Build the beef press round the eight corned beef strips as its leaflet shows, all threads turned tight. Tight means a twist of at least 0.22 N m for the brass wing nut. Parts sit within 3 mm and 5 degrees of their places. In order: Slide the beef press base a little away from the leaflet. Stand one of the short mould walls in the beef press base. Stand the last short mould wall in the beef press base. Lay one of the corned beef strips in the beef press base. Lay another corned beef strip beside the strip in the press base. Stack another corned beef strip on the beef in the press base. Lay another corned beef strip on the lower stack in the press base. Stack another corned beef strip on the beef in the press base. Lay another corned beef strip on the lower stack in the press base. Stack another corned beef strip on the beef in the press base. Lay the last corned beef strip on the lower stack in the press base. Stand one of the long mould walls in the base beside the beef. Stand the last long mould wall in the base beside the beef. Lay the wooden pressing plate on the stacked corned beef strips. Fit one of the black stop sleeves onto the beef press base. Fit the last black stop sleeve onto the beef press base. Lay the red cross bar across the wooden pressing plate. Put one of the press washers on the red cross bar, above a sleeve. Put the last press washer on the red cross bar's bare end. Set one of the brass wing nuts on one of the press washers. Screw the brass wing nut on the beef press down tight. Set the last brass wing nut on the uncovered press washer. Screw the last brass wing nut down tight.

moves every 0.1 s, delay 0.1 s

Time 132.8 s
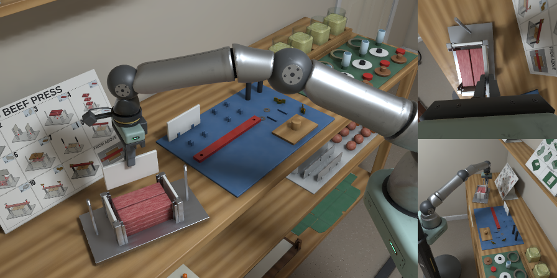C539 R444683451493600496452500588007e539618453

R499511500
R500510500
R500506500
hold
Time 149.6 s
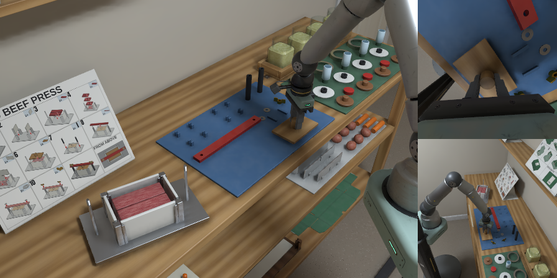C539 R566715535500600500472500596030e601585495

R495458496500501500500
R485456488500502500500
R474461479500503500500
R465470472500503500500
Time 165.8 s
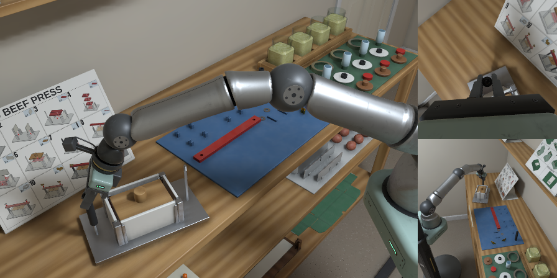C539 R420692423451587493486500599018e536620439

R500519500
R500509500
hold
R500500500
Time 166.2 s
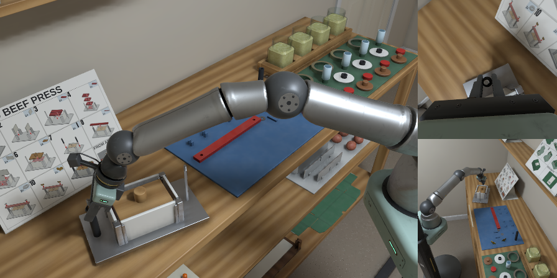C539 R420702423451587493486500599018e535624439

hold
R500500500500500500511
hold
hold
hold
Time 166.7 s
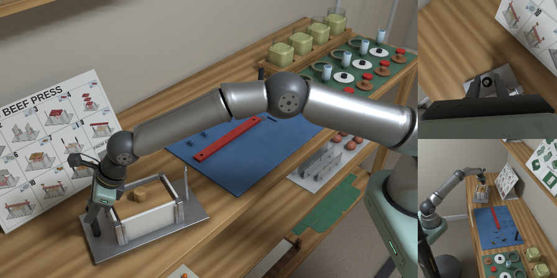C539 R420702423451587493486500599029e535624439

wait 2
R500492500
R500482500500500500512
R501468501
R502458502500501499500
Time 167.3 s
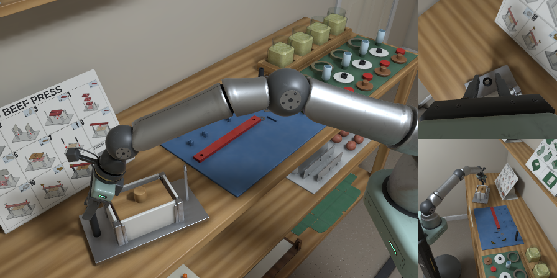C539 R420696423451587493486500599041e535622439

R504451506500501498500
R509451511501501497500
R515455521501501497500
R521461529500500497500
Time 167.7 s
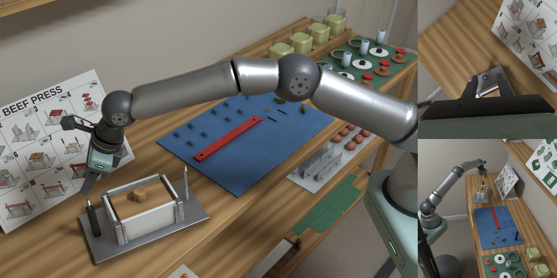C539 R423675427454588494487500599041e539614440

R525471536500500496500
R528481540500501496500e522473526
R531491542500501497500
R532497545500501497500
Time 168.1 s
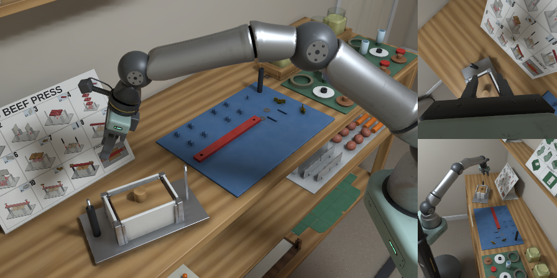C539 R435664443458591495488500599041e548601449

R532502544501501496500
R531506543
R531508544500501497500
R532508545500501496500
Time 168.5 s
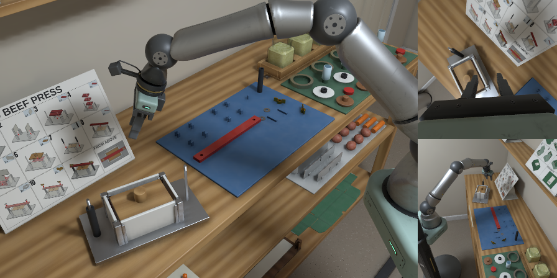C539 R448665463461592496489500599041e558592459

R531508544500500496500
R531508544500501497500
R532508544500501497500
R532508544501501496500
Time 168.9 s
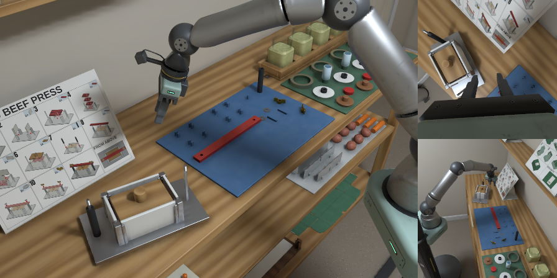C539 R462669483466594497491500600041e566587468

R531508544501501496500
R531508543500501497500
R532508544500501497500
R532508544500500497500
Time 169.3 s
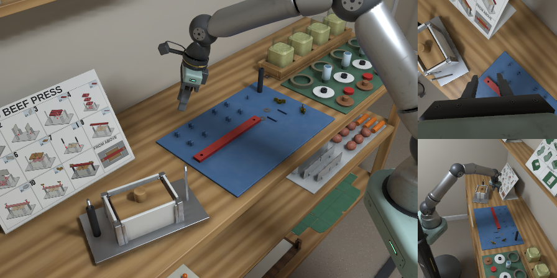C539 R476672503470596498492500600041e573586475

R531508543500500497500
R531508544500501497500
R531508544500501497500
R532508544501501497500e513507520
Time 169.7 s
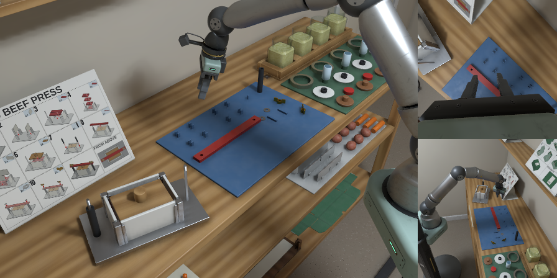C539 R489676522475597498493500600041e579587483

R532508544501501496500e512508520
R532508544500501497500
R531508544500501497500
R532508544500501497500
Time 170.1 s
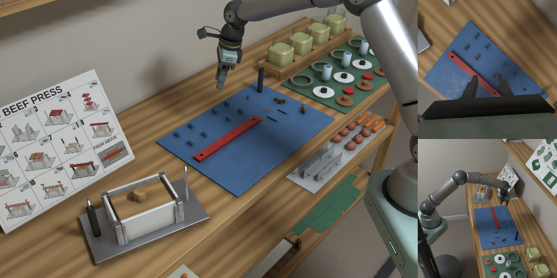C539 R503679542479598498494500600041e584590492

R531508544500501497500
R532508544500501497500
R531508544501501497500
R531508544501501497500
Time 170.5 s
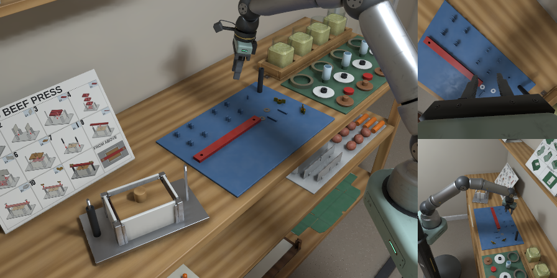C539 R517683561484599499495501600041e587596501

R532508544500501497500
R532508544500501497500
R531508543501501497500
R530508542501501497500
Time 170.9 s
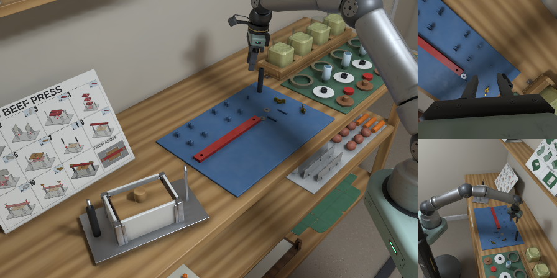C539 R531686581488599499497500600041e590606510

R525507535500501497500
R518505526
R510503514
hold
